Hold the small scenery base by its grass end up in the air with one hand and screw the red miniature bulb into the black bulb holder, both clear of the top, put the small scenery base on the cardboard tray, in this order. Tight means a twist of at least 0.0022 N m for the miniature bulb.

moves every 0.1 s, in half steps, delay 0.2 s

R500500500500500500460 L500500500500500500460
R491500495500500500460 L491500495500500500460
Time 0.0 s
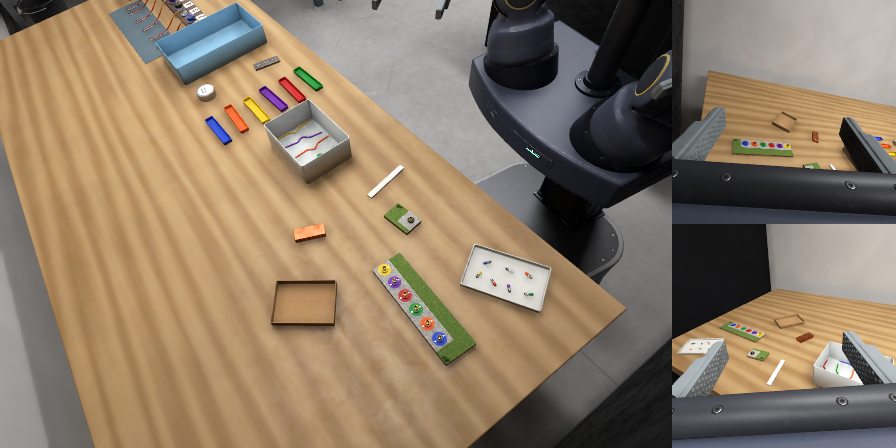C556 R519611438461512409408495539110e596548499 L584592332404512474472475593110e663559417

R477500488500500500460 L476502489500500500460
R456506469504494500460 L452508479497506494500
R436512447509488500467 L426520469492514486460
R431522426516480500500 L412538465486526476460
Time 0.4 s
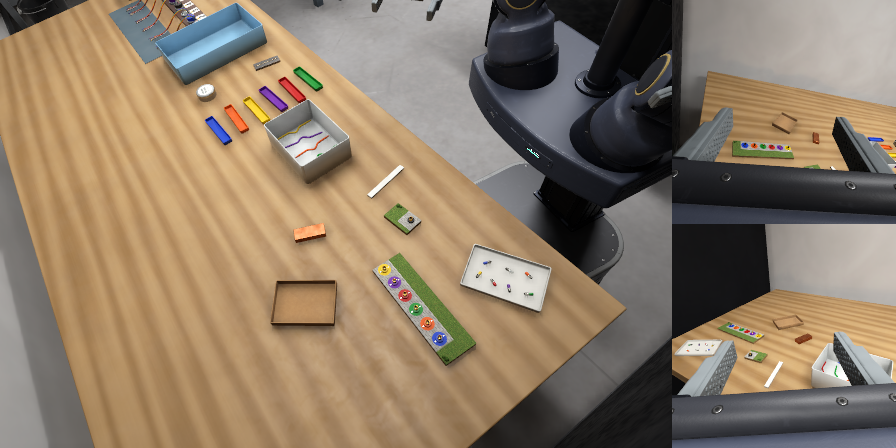C556 R516611436461512409408495539086e594548500 L581592330404512474472476593089e663558415

R441532413522472501500 L413556471482538467460
R458540406527464501500 L427566479477548462468
R470548401529458502500 L440574485475554462500
R484552405529456502500 L454576493476558464500
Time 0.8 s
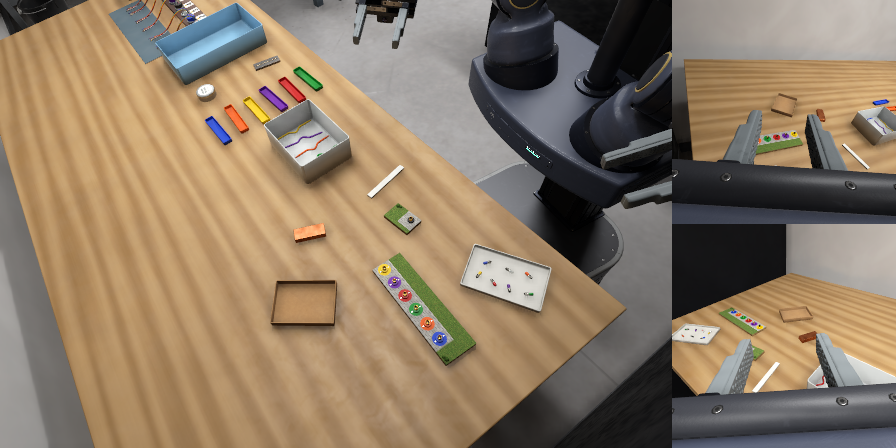C556 R503616420477524406403490521060e570549503 L563601324405529494490490599034e657550391

R495556406529454502500 L462578499479560468500
R503558406527452501500 L470582502481562472500
R509562409525450500500 L475586504482564474500
R513564414522452501500 L480588507485566478500
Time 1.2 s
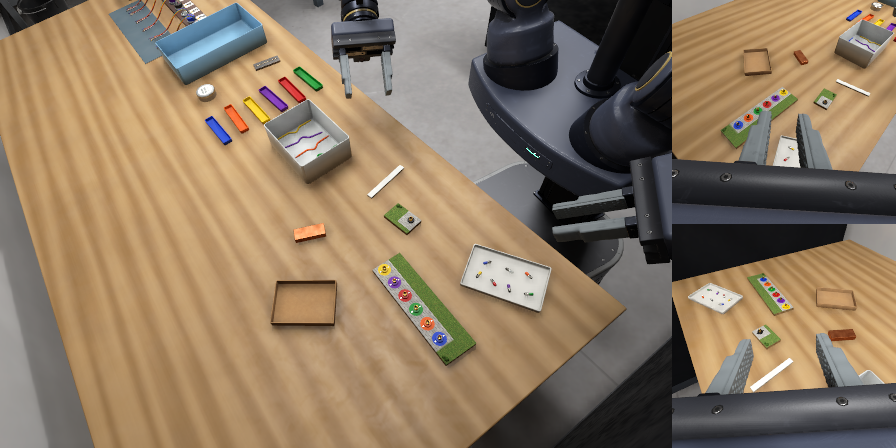C556 R500628399508543410402489486060e544555498 L553618322419553526533504594024e642548366

R518566417521454500500 L483592511489568483500
R520568422519458499500 L484596512493564485500
R522572426517460498500 L487600516496560486500
R523572437513468498500 L490594515499546490500
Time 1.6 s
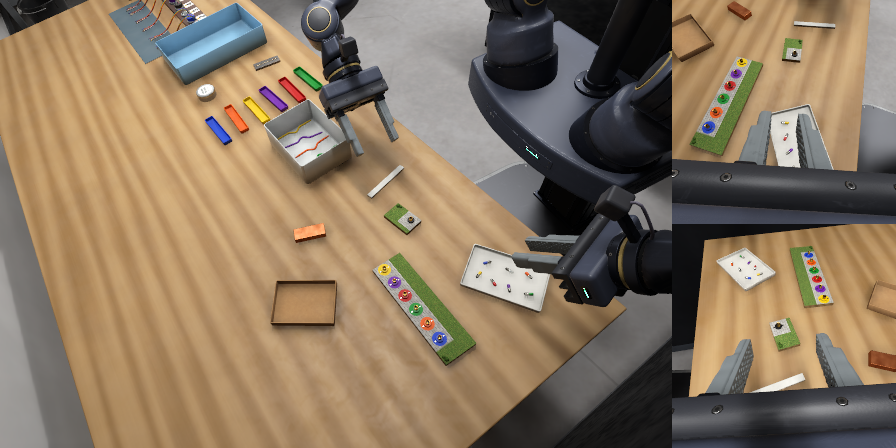C556 R503644379540558429415495448060e521569473 L548640324452569555578504563024e619557342

R521568452505478498500 L494582515500530496500
R515552472503490499500 L498560512499514497500
R508536486 L500538509
R506520494499500502500 L500520504
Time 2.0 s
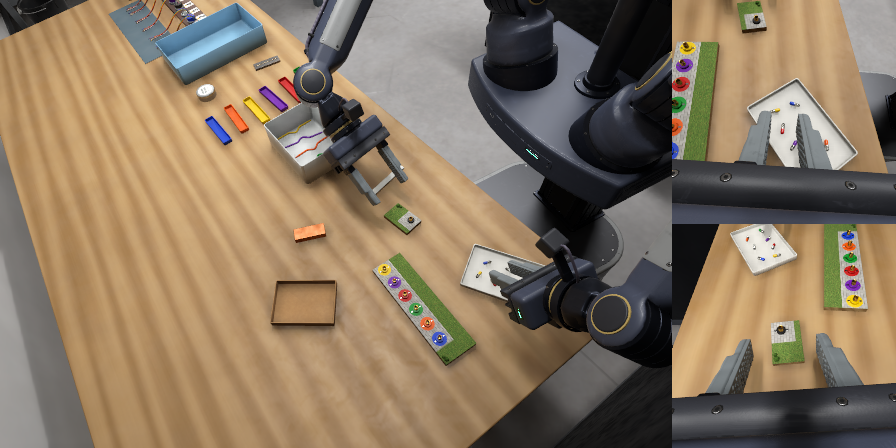C556 R507657368553561441425500434060e515579459 L546657326470570565591500542024e608565333

L499508502499500502500
hold
L502498501500500500500
hold
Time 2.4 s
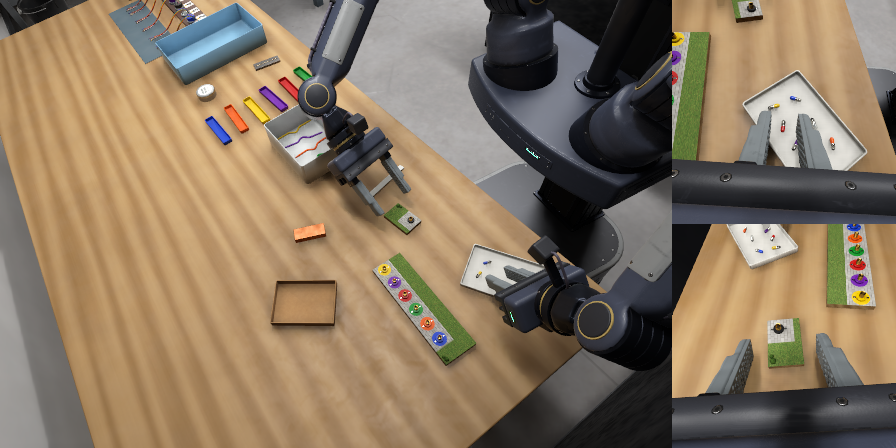C556 R508661367553562441426500433060e514582456 L546661327471571564591500541024e605568331

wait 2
L501496503
R501498503
L500496504
hold
R501498503 L501498503
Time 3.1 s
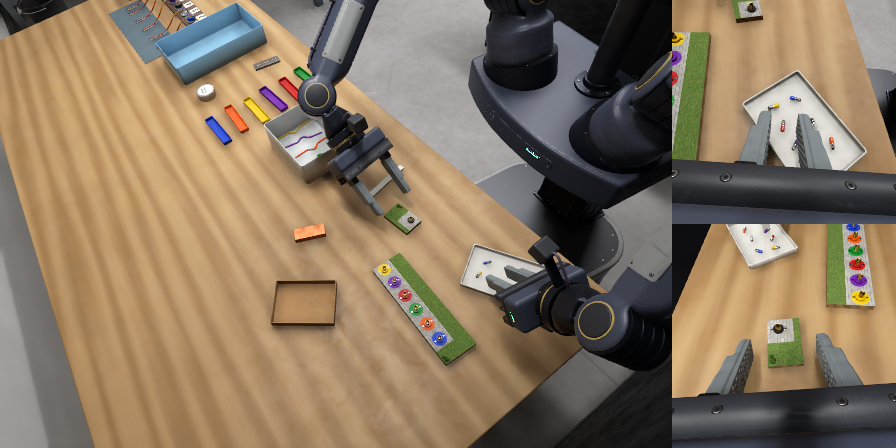C556 R508661367553562441426500433060e514582456 L546661327471571565591500541024e606568331

hold
L502498501500500500486
hold
hold
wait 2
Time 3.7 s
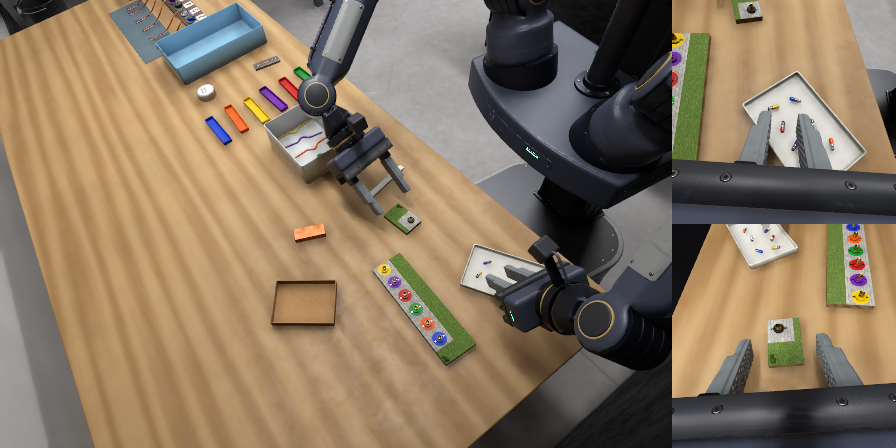C556 R508660367553562441426500433060e514582456 L546660327471571565591500541017e606568331

hold
R502502501 L500502504
R505520498 L499520511500506500500
R509534496 L499536515500510500500
R509534496 L498536512500508500500
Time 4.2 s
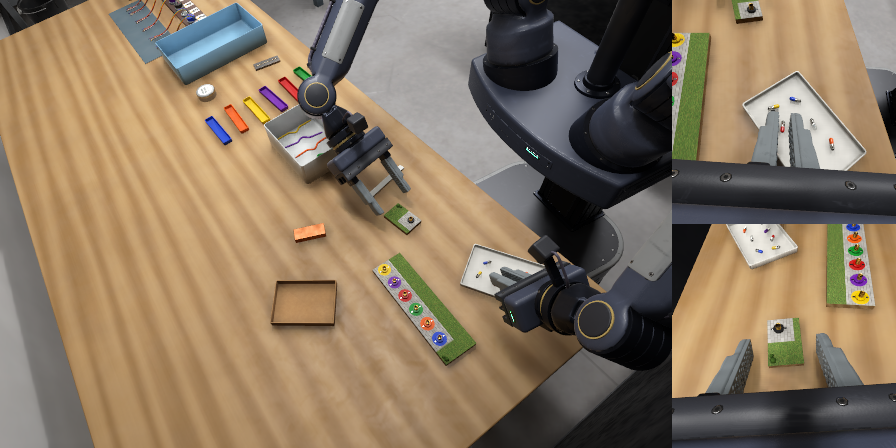C556 R508661367553562441426500433060e514582456 L546661327471571565591500541010e605568331

R504522500 L499524506
R501512503 L501512503
R501506503 L502506501
hold
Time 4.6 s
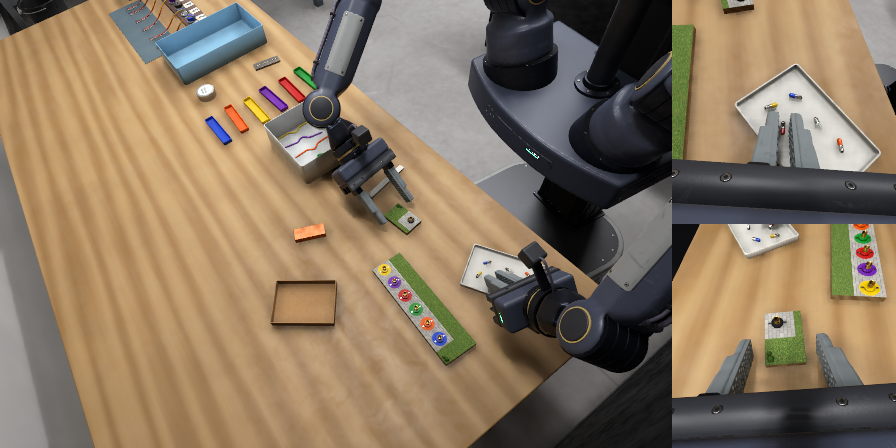C556 R509667366553561441426500433060e512585455 L545667329474570566593500537010e602571328

hold
R502500501500498500460 L502500501498500499490
R502498501500498500460
R502498501500500500460
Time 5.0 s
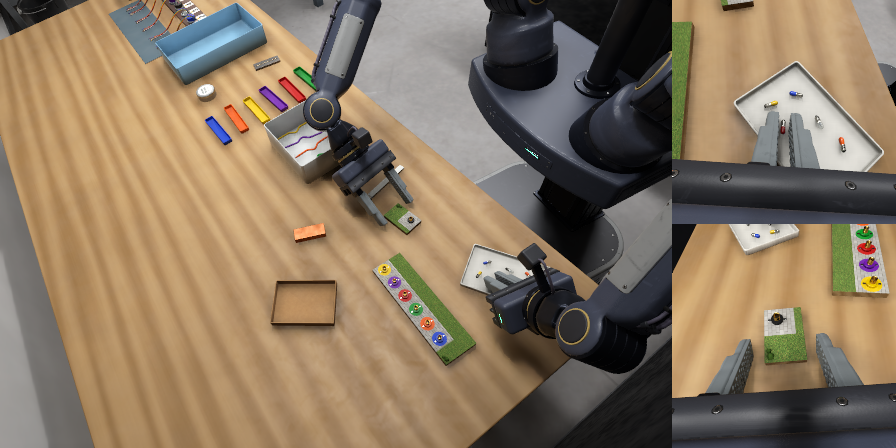C556 R509668366553561441426500433060e512586454 L545668329474570566593500537010e602572328

hold
R499498502500500500460
R501498503500500500490
R501498503500500500490
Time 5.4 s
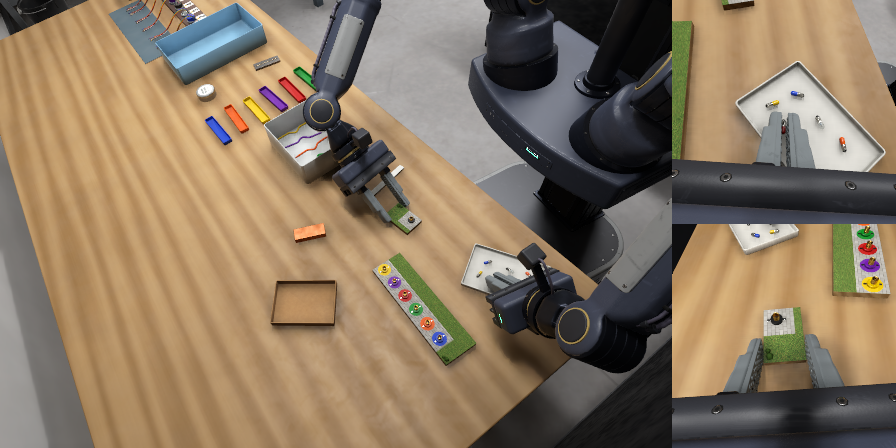C556 R509668366553562442426500433039e512586454 L545668329474571566593500537004e602571328

R502498501500500500490
hold
hold
hold
hold
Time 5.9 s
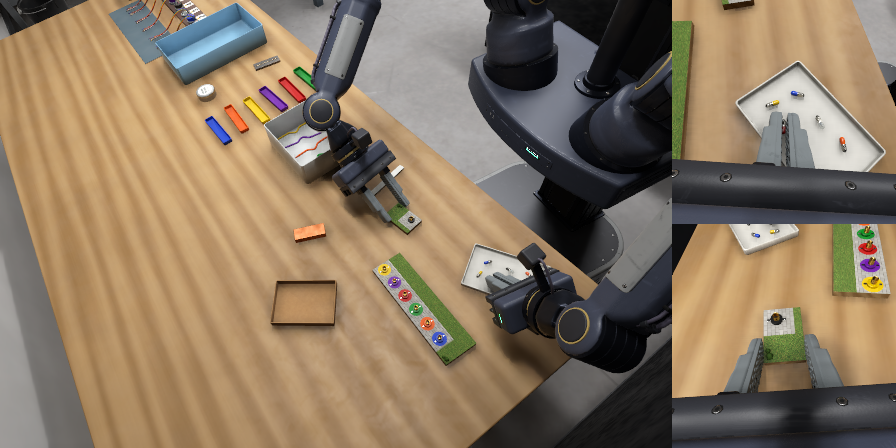C556 R509668366553562442426500433039e512586454 L545668329474571566593500537004e602571328

hold
R501478503 L501490503
R501454503500502500500 L500476504498502504500
R502434505500512500500 L493450512494512515500
R503428506500520500500 L484432521488524526500
R503428511500530500500 L478432527483536539500
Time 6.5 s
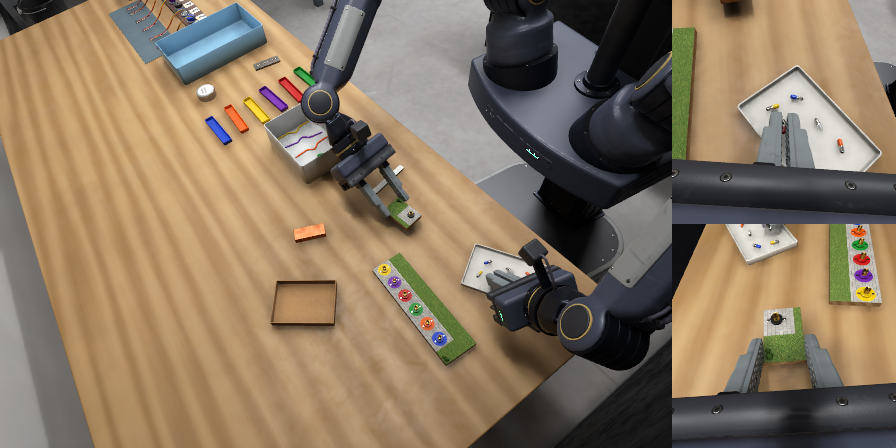C556 R509662366552562441425500434039e513583455 L545665329474571565594502535004e603570329

R503440511500532500500 L478448527479544548500
R502450508500524500500 L478456524476548553500
R503460506500512500500 L479464525474548552500
R502478505 L479470525474548552500
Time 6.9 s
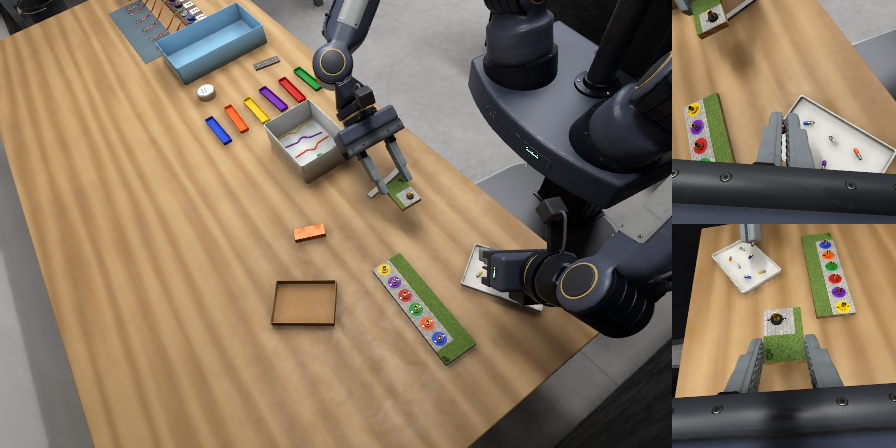C556 R509648368539562432413500451039e521571463 L541653334471571563594533506004e608564334

R501492503 L479472525474548552500
L478474524471548553500
L480476523470548550500
L480478523469548549500
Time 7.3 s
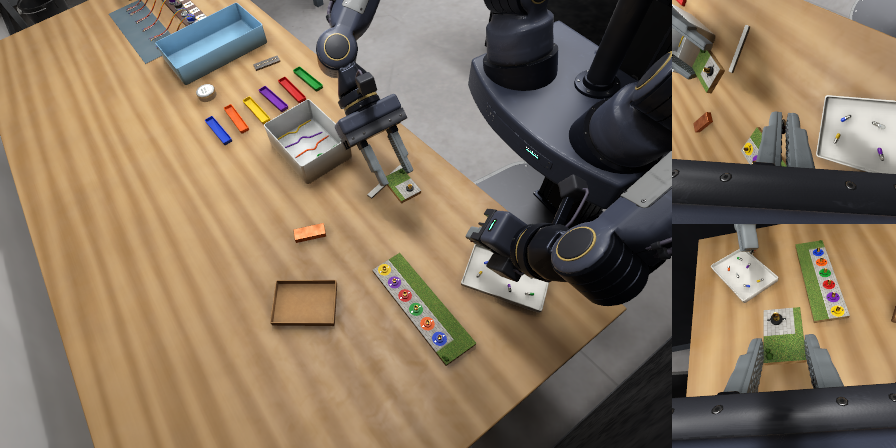C556 R510645368537562431412501453039e524567465 L536646339465571561571563467004e613561336

L479480525469548549500
L479480525467548548500
L478482527465548547500
L478482527465548547500
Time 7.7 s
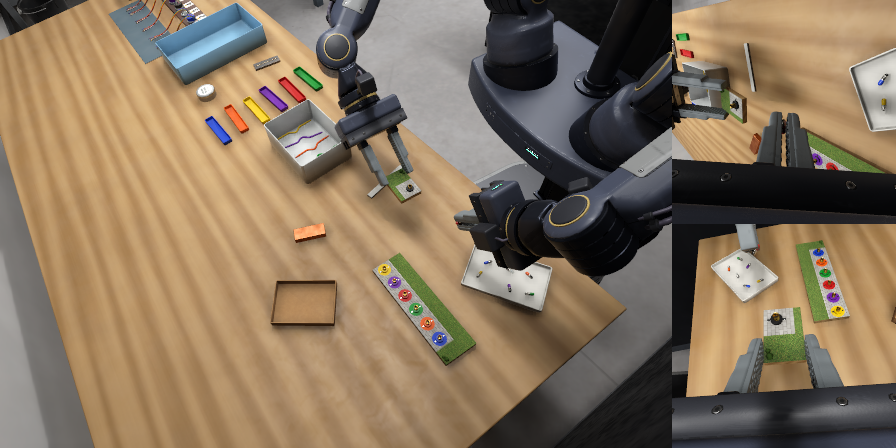C556 R510645368537562431412501453039e524567465 L531642344460571558528569434004e616560338

L477484526465548547500
L477486526464548544500
L475488530462548545500e506504494
L474490531462548545500
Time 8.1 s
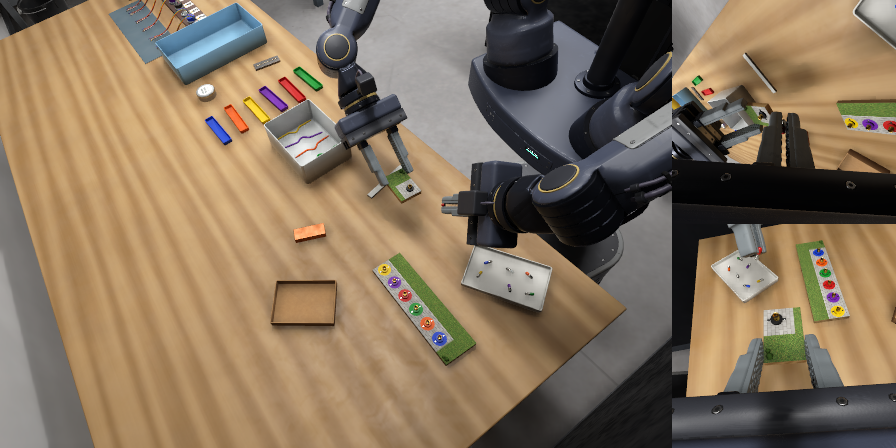C556 R510645368537562431412501453039e524567465 L526639349456571554480551416004e618559339

L473494533463546543500
L468500537466542536500
L466504536473532529500
L476508528484518516500
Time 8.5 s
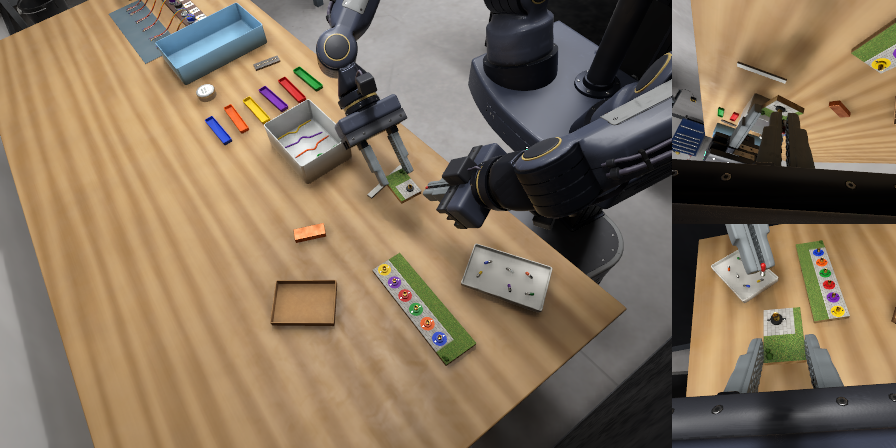C556 R510645368537562431412501453039e524567465 L520638356451571550440514421004e618560338

L486510517
L495504509
hold
hold
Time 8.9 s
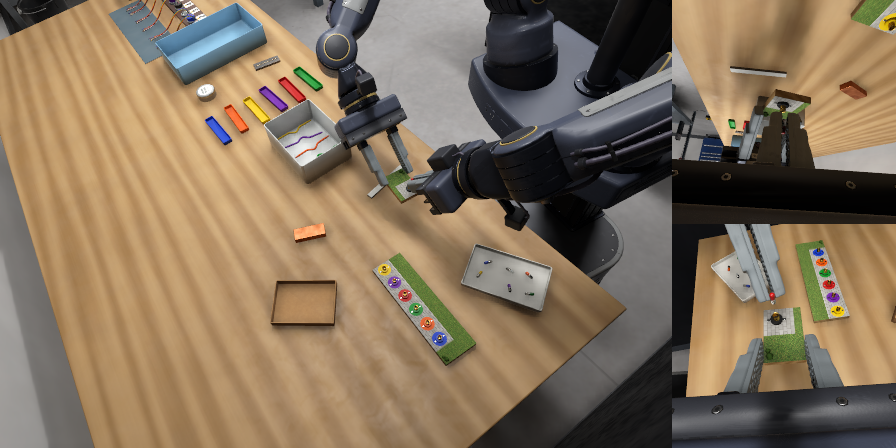C556 R510645368537562431412501453039e524567465 L515639361450571549430500428004e615561336

hold
hold
hold
L502500501
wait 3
L499502506501500503500
L497506510
L498508508
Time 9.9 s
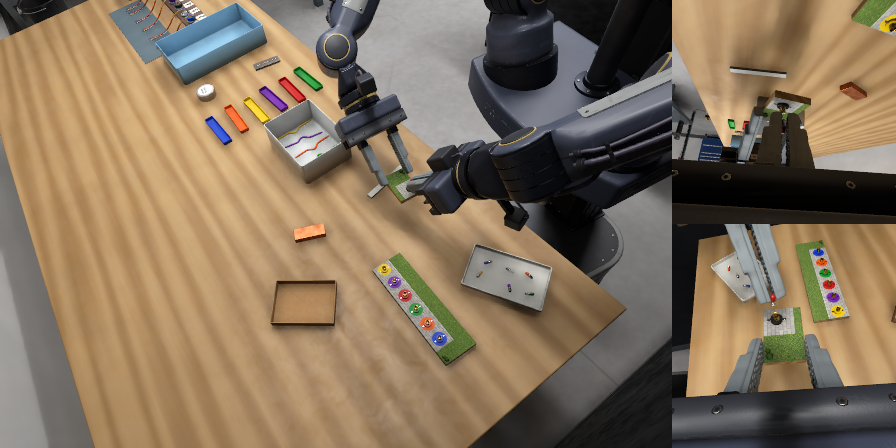C556 R510645368537562431412501453039e524567465 L515640361450571549430500428004e614561336

L500508504
L501506503
L502504501
L502504501
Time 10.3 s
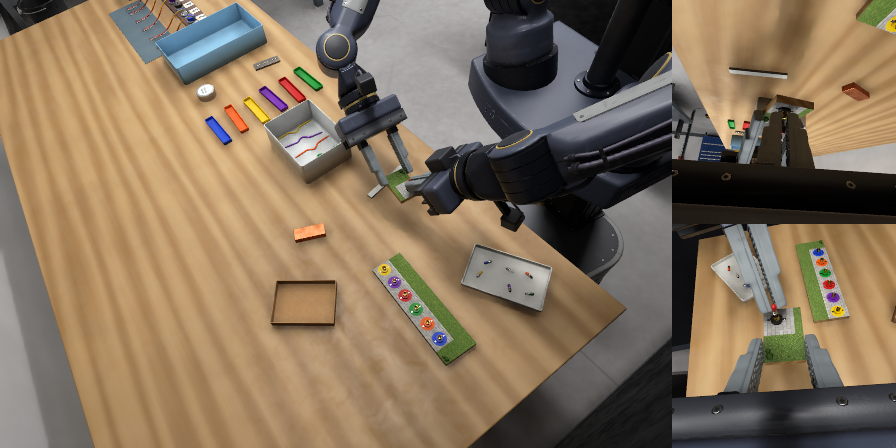C556 R510645368537562431412501453039e524567465 L515642362449570550430500428004e614562335

L502504501500502500500
L501500503500508500500
L502500501500516500500
L501500503500526500500
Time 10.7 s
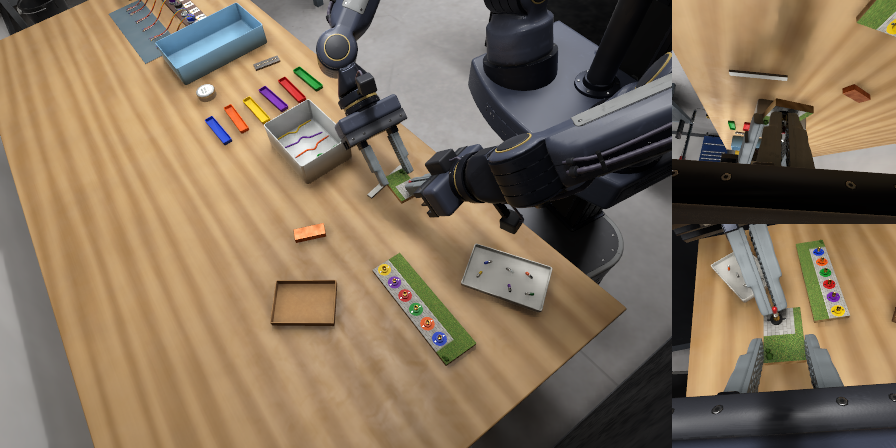C556 R510645368537562431412501453039e524567465 L515643362449570550430500429004e613563334

L500500500500534500500
L500500500500538500500
L500500500499536502500
L501500503499532502500
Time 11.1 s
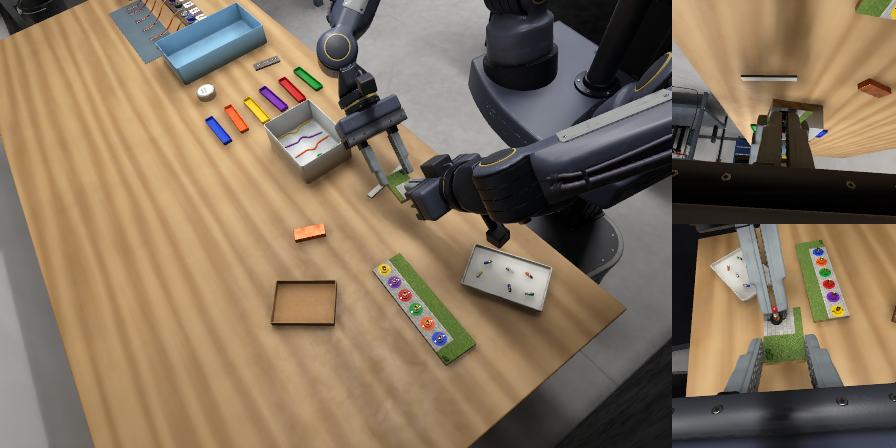C556 R510645368537562431411500454039e524567465 L515643361463570561415500448004e608568330

L501500503500526500500
L501500503500516500500
hold
hold
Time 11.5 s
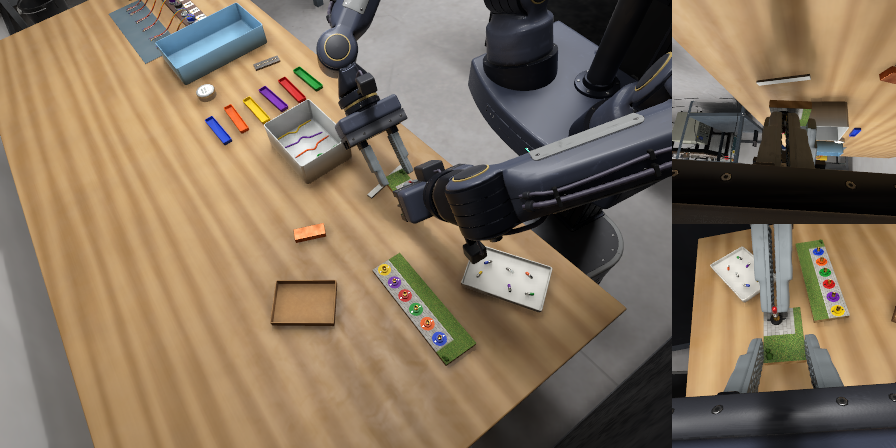C556 R510645368537562431412501453039e524567465 L514643361474570567407500464004e603572327

L502500501498500499510
L502500501498500499508
hold
hold
hold
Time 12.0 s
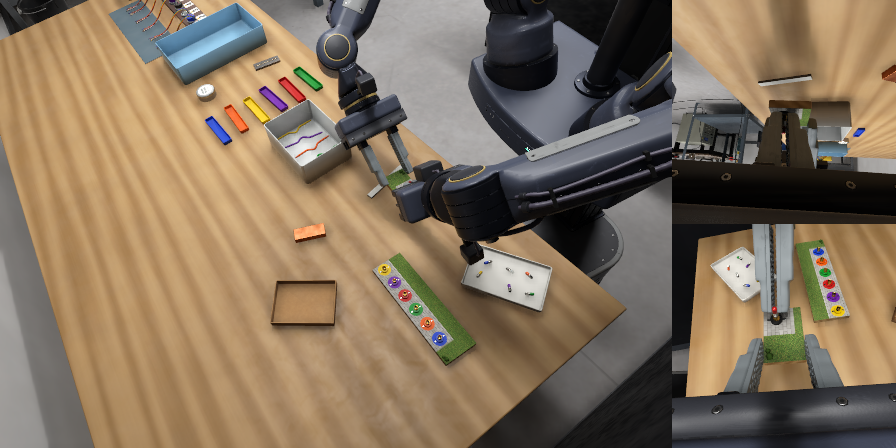C556 R510645368537562431412501453039e524567465 L514643361475570567406500465004e602573327

L501498503
hold
L501496503490500497500
L501496503479500493500
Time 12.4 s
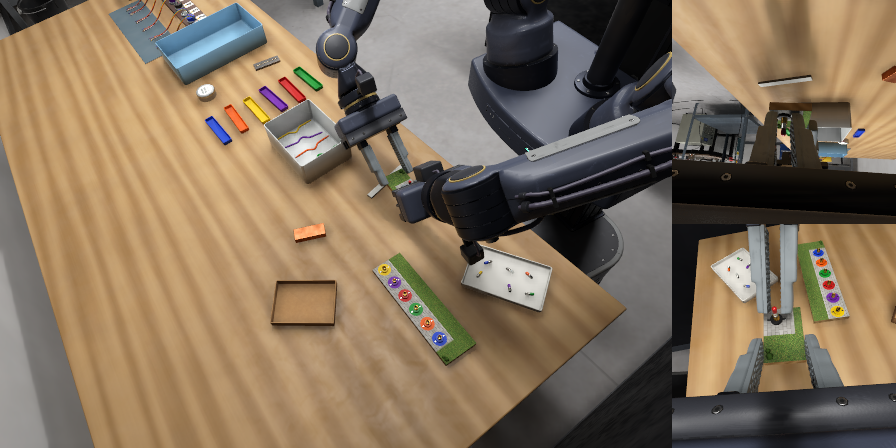C556 R510645368537562431412501453039e524567465 L514643361475570567406500465012e602573327

L500494504464500487500
L500496504455500482500
L500494504451500482500
L501494503449500481500
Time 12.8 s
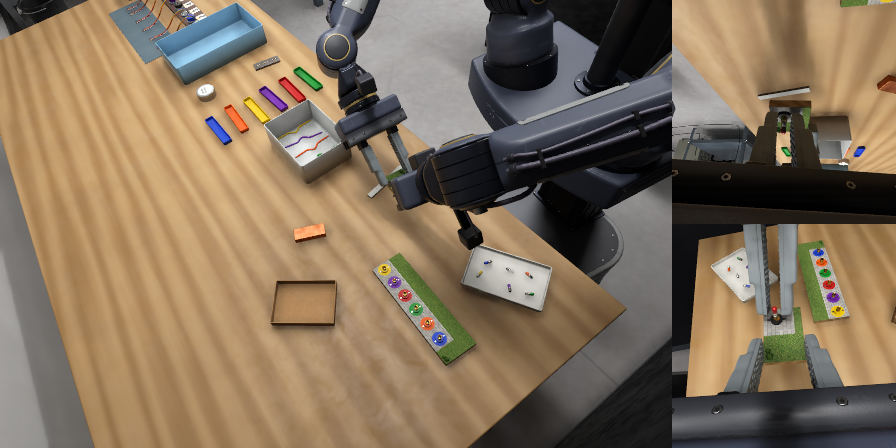C556 R510645368537562431412501453039e524567465 L514642362482585549406500465012e599566335

L501494503449500481500
L500494504451500482500
L500496504459500484500
L501496503470492488500
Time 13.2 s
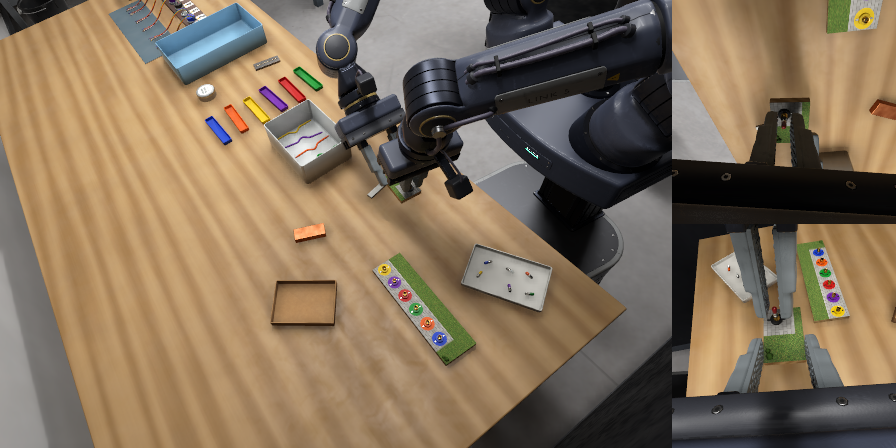C556 R510645368537562431412501453039e524567465 L514641362495599515406500465012e593561346

L502498501483458493500
L502498501495420497500
L502498501500402500500
L502498501500396500500
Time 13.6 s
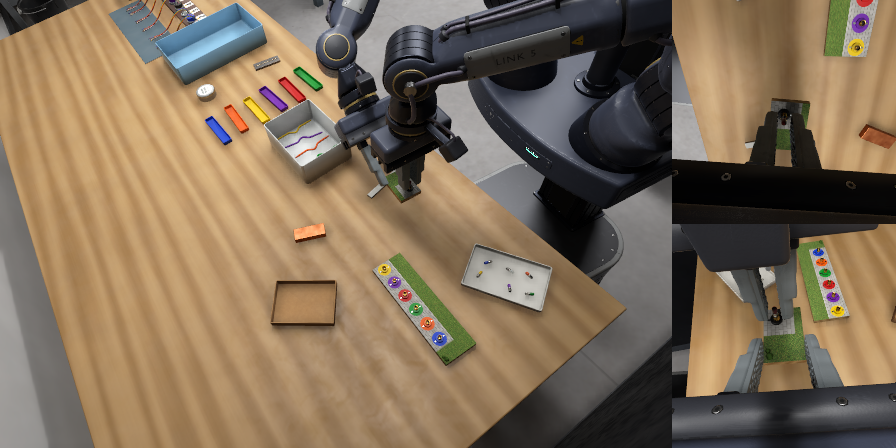C556 R510645368537562431412501453039e524567465 L514641363500600500415500447012e589560352

L502498501500396500500
L502498501500398500500
L502498501500398500500
L502498501501398498500
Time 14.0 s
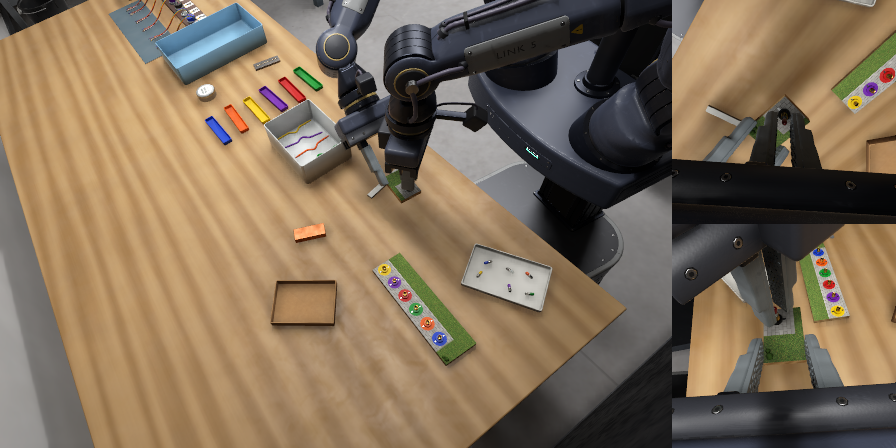C556 R510645368537562431412501453039e524567465 L514641363500600500484500401012e589558357

L502498501502396501500
L502500501500396500500
L502498501500396500500
L502500501500396500500
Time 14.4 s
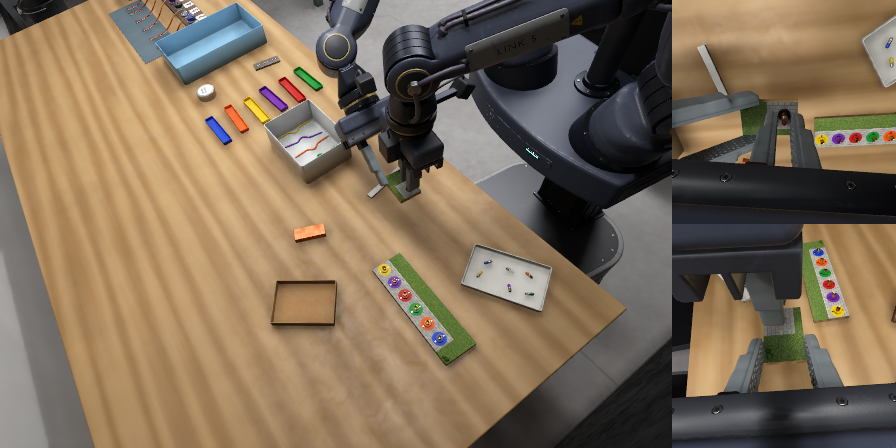C556 R509645368537562431412501453039e524567465 L514641363500600501547501412012e588556361

L502498501500398500500
L502498501500404500500
L502498501500440500500
L502500501500478500500
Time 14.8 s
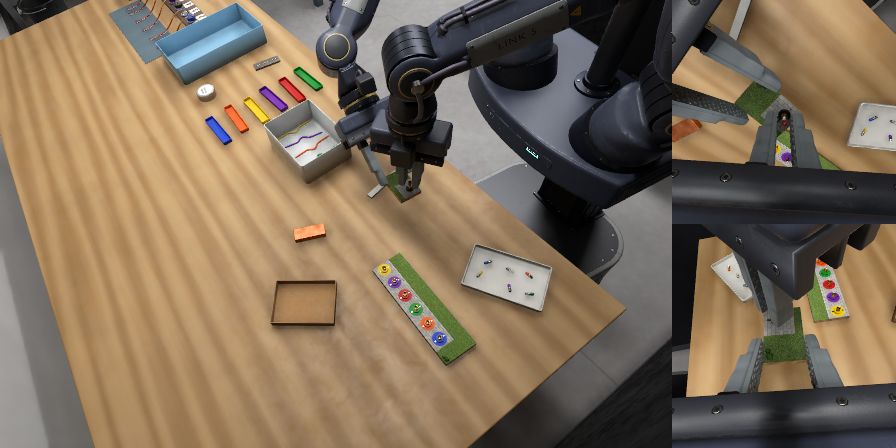C556 R510645368537562431412501453039e524567465 L514641363500600500595500468012e588555366

hold
L502498501500500500500
hold
L502500501
L502500501500500500495
hold
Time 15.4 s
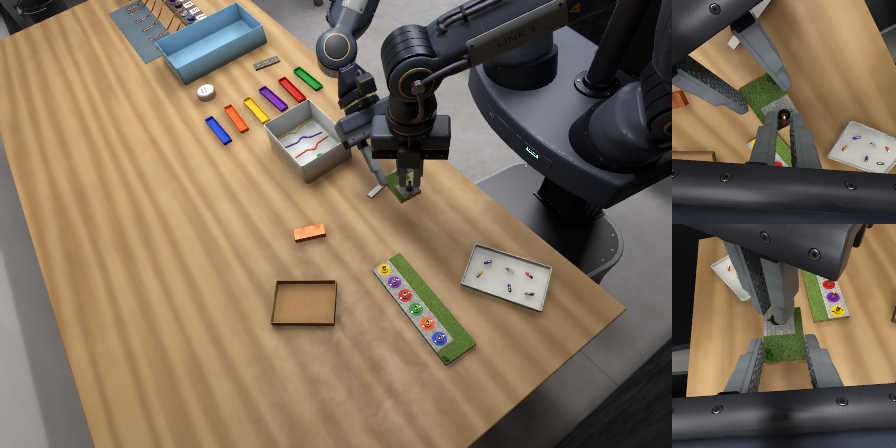C556 R510645368537562431412501453039e524567465 L514641363500600500599500486012e588555368

hold
hold
hold
hold
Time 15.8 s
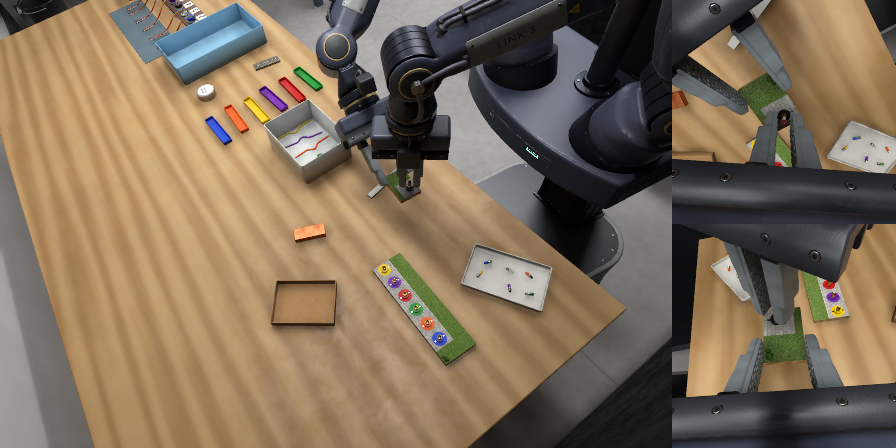C556 R509645368537562431412501453039e524567465 L514641363500600501599500486005e587555368

L502500501500500500497
hold
L502498501500508500500
L502498501500546500500
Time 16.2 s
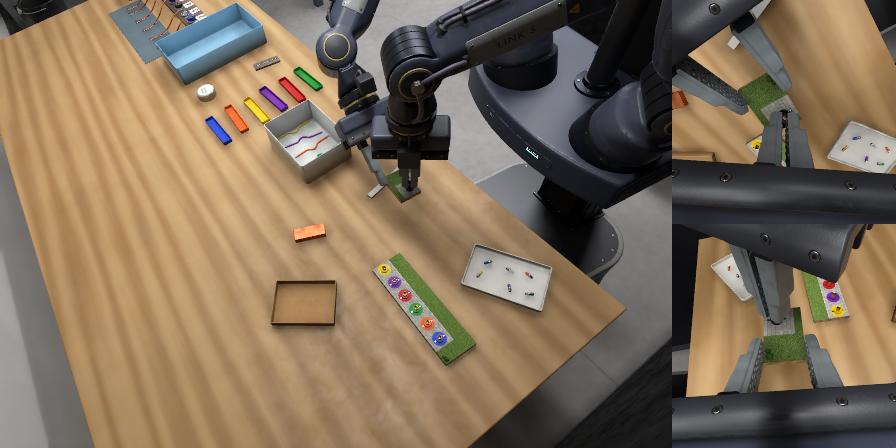C556 R509645368537562431412501453039e524567465 L514641363500600501599500486003e587555368

L502498501499588502500
L503500499501610503500
L503500499502612501500
L502500501500616500500
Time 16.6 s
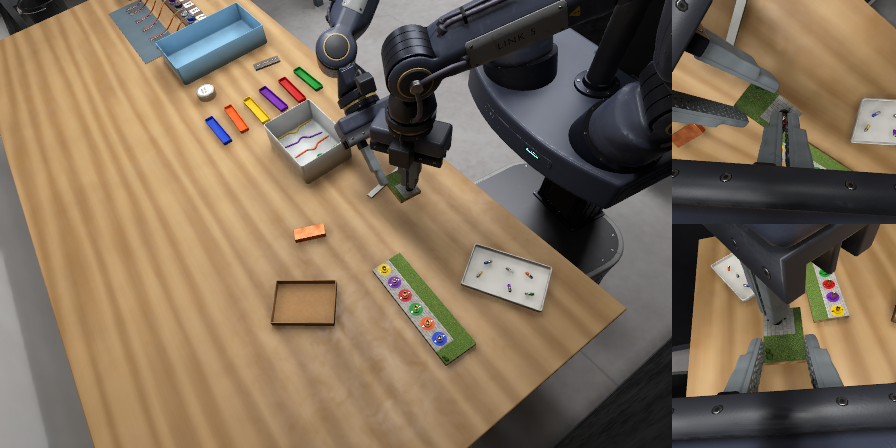C556 R509645368537562431412501453039e524567465 L514641363500600500584500446003e588555366

L502500501500614500500
L502498501500612500500
L502498501499612502500
L502500501499614502500
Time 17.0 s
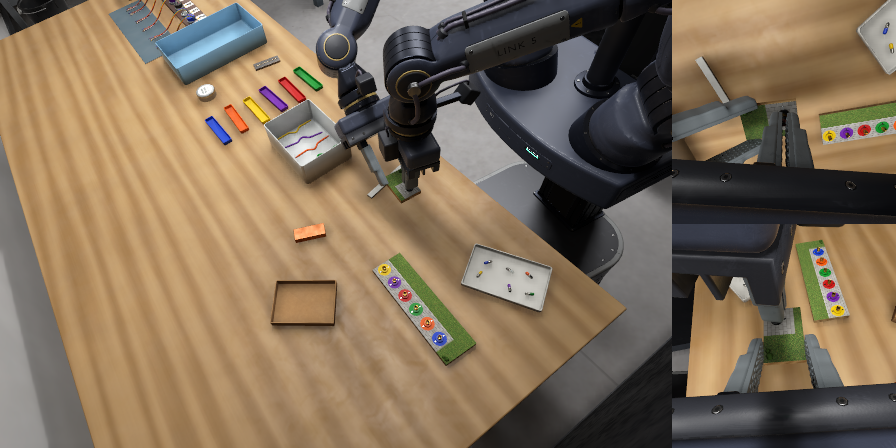C556 R509645368537562431412501453039e524567465 L514641363500600501516501401003e588557360

L502500501499616502500
L502500501500614500500
R502498501 L502500501500612500500
L502500501500614500500
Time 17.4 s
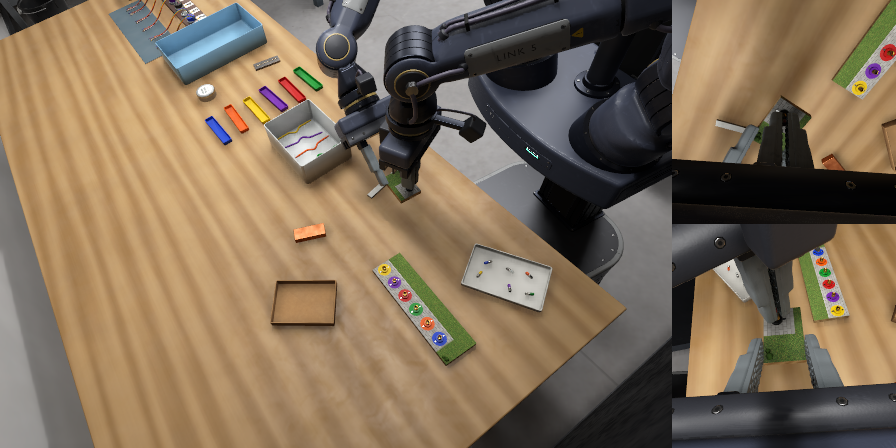C556 R509645368537562431412501453039e524567465 L514641363500600500438500422003e589559355

L502500501500614500500
L502500501500616500500
L502500501502616501500
L502500501501616503500
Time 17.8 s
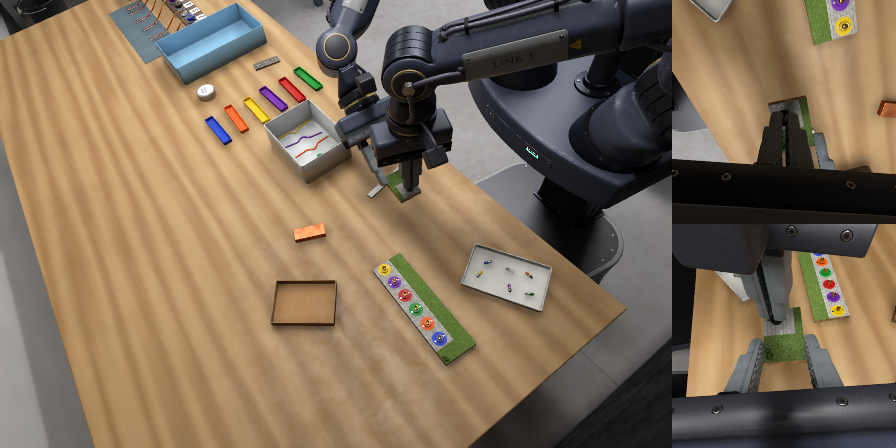C556 R510645368537562431412501453039e524567465 L514641363500600500400500493003e589561350

L502500501499612502500
L502500501500614500500
L502500501500612500500
L502500501500616500500
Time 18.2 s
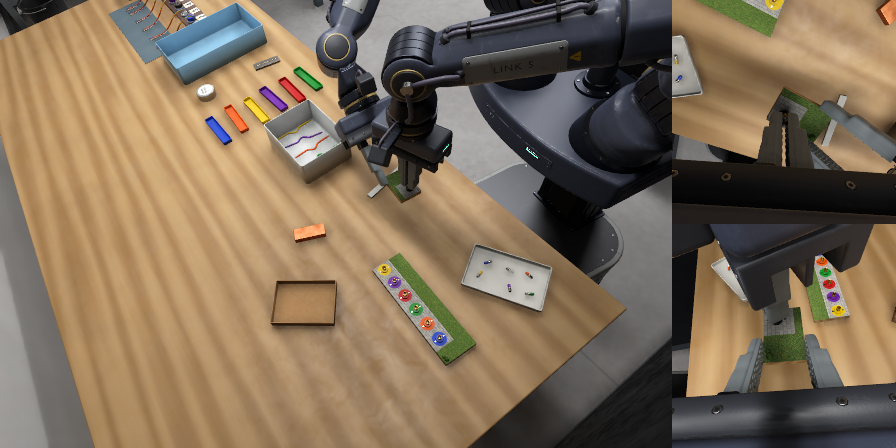C556 R510645368537562431412501453039e524567465 L514641363500600500435500576003e588565344

L502500501500606500510
L502500501502566501508
hold
L502500501500504500500
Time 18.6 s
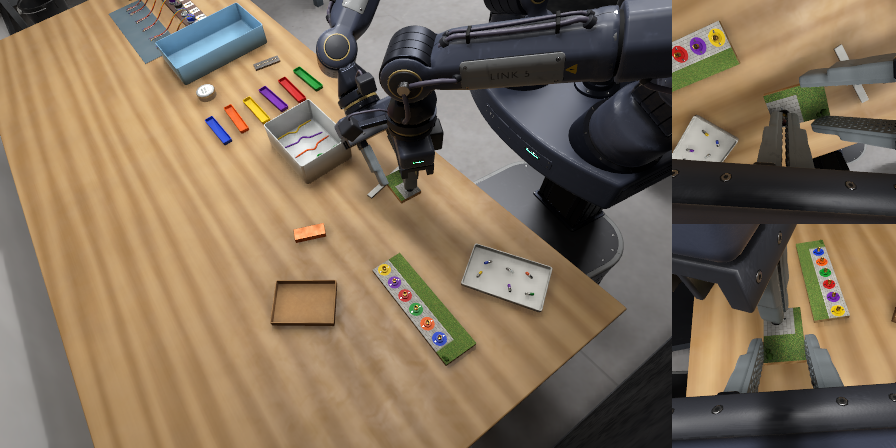C556 R509645368537562431412501453039e524567465 L514641363500600500498500600003e588567341

L501498503500492500500
L501498503500454500500
L502498501500412500500
L502498501500390500500e500488516
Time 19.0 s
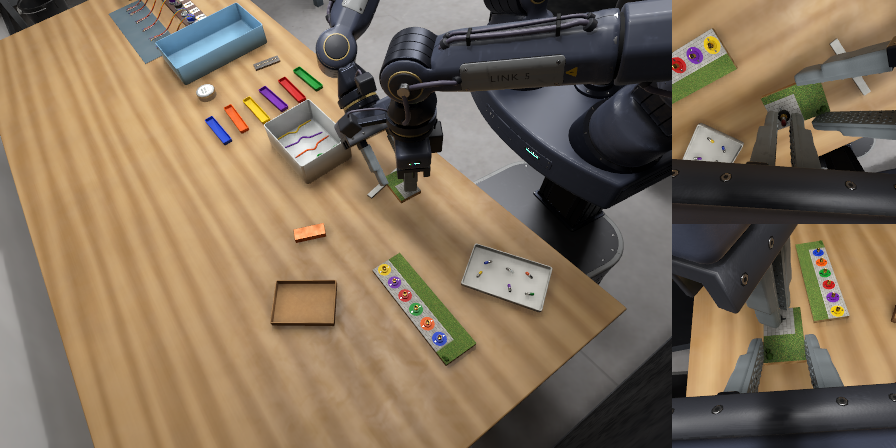C556 R509645368537562431412501453039e524567465 L514642363500600501496499600011e588568340

L502498501500386500500
L502498501500384500500
L502498501500384500500
L502498501501386498500
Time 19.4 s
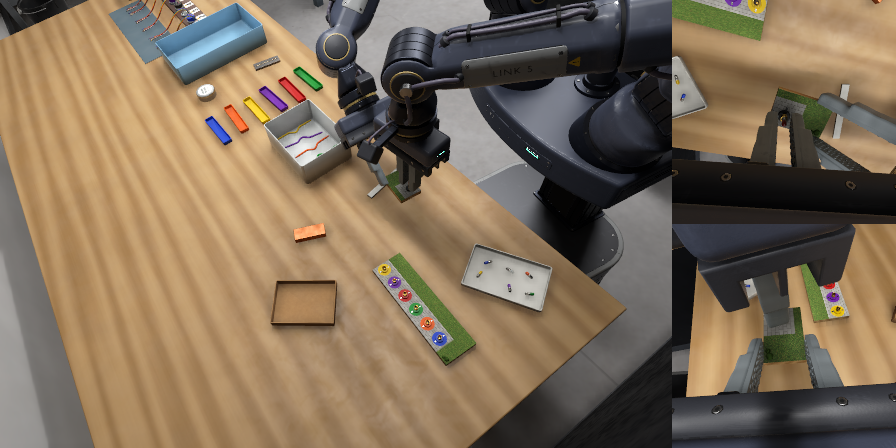C556 R509645368537562431412501453039e524567465 L514642363500600501427499568011e589565344

L502498501501386498500
L502498501498388499500
L502498501498386499500
L502498501500384500500
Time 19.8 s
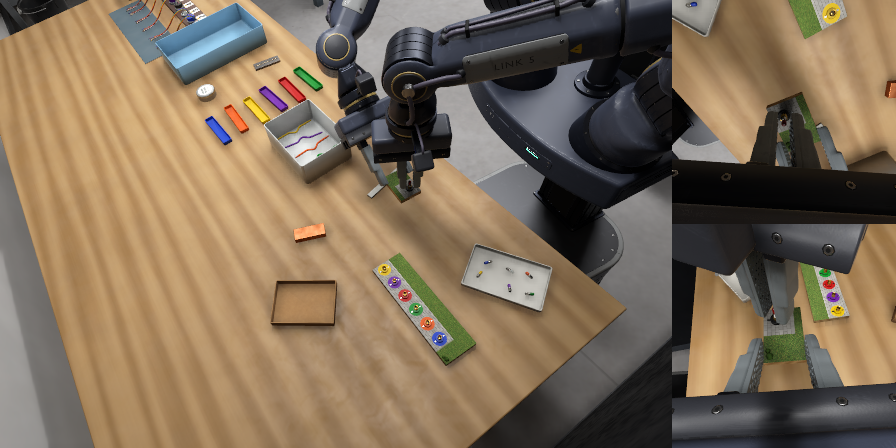C556 R509645368537562431412501453039e524567465 L514642363500600501402500482011e589561350

L502498501500384500500
L502498501500386500500
L502498501500386500500
L502498501500386500500
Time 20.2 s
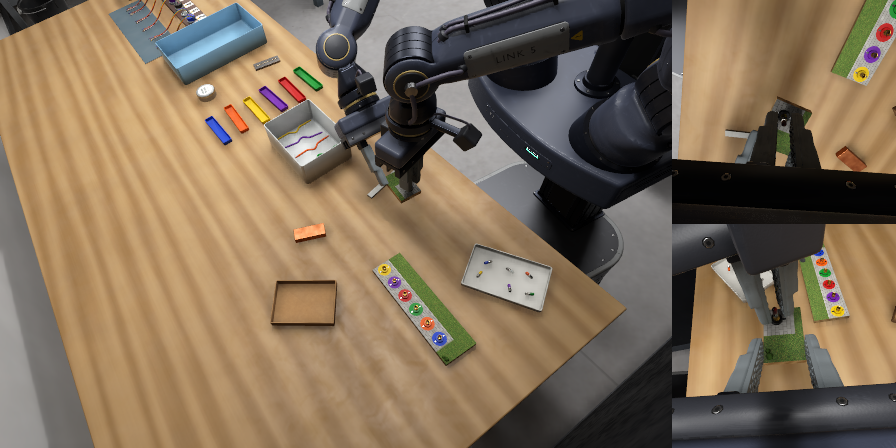C556 R509645368537562431412501453039e524567465 L514642363500600500440500420011e589559354

L502498501500386500500
L502498501500384500500
L502500501500386500500
L502500501501386498500
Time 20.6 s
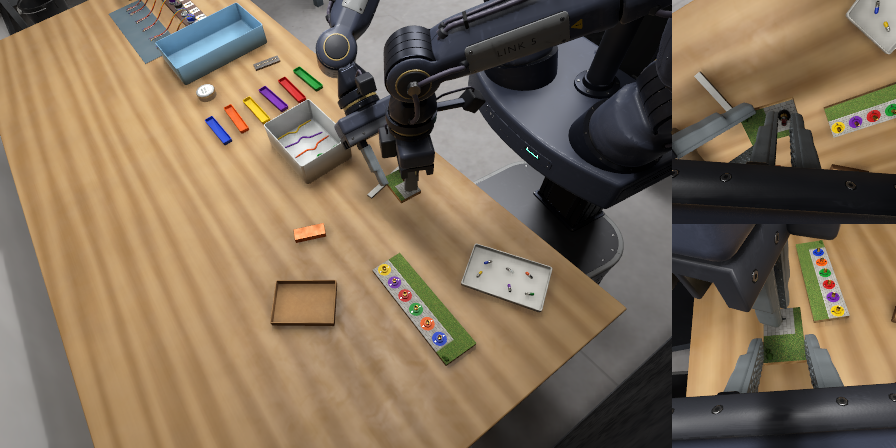C556 R509645368537562431412501453039e524567465 L514641363500600500518500402011e588557359

L502500501501386498500
L502498501500384500500
L502498501500394500500
L502498501500434500500
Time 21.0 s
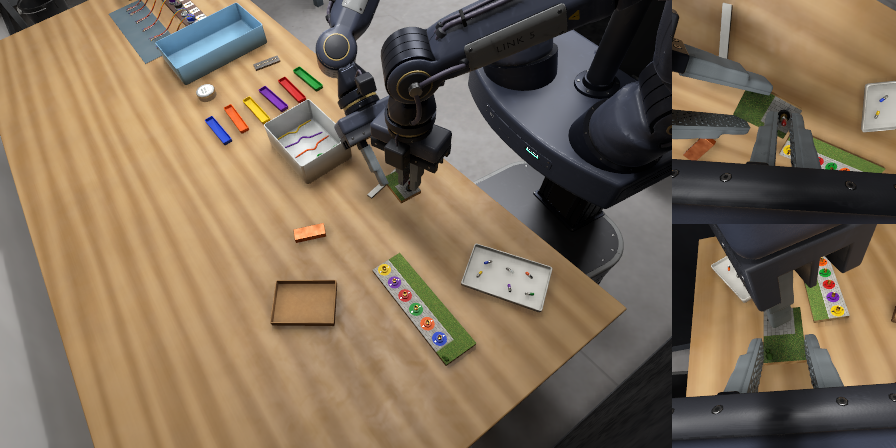C556 R509645368537562431412501453039e524567465 L514642363500600501585500448011e588556364

L502498501500474500500
hold
hold
L502500501499502502495
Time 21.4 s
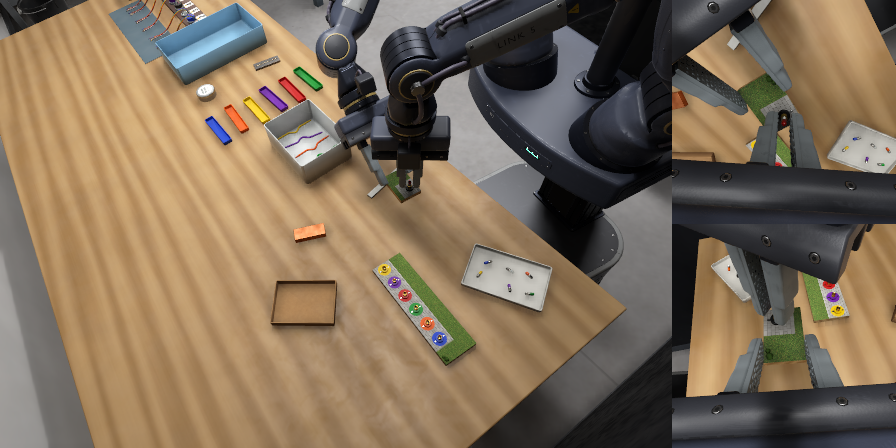C556 R509645368537562431412501453039e524567465 L514641363500600501599500486011e587555368

hold
L502498501500500500500
hold
hold
